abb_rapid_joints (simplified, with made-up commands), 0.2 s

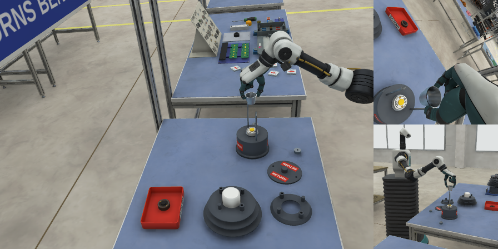R joints 46 53 75 44 -85 -18, 520 -617 262, 0 -17 -99, 100 -1 0, 25, tips 15 19 124, 15 73 125, 7 45 63, -11 42 56, -22 42 50. Torso joints 348. Base. Camera 885 477 923, -8 -83 -56, -98 17 -12
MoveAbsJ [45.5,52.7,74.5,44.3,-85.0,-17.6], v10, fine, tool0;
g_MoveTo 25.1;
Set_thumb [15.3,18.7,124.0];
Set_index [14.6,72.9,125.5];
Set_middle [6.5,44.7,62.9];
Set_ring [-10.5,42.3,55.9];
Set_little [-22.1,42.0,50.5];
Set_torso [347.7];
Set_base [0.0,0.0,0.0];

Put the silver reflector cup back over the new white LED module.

MoveAbsJ [40.1,53.7,75.6,46.3,-80.7,-16.3], v150, fine, tool0;
g_MoveTo 9.9;
Set_thumb [15.8,27.4,122.6];
Set_index [16.4,63.7,123.5];
Set_middle [6.5,44.7,62.8];
Set_ring [-10.7,42.5,55.8];
Set_little [-21.7,42.0,50.3];
Set_base [0.1,-0.2,0.0];
